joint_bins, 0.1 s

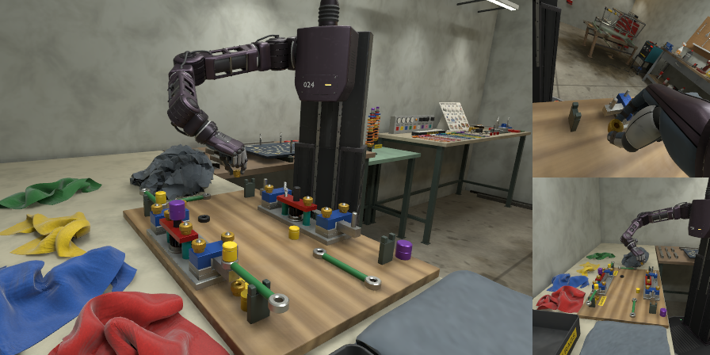R joints 76 43 -104 80 135 -66 -82, 422 -125 113, -28 7 -96, -23 96 14, 8, tips 13 24 104, 13 52 105, 5 37 53, -9 35 47, -18 35 43. Torso joints 736. Base. Camera 1180 297 319, -89 -39 -25, -41 91 3

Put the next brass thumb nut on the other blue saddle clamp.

129 129 128 134 128 134 134 0 128 128 128 128 128 128 128 128 128 128 128 128 128 128 128 128 128 128 128
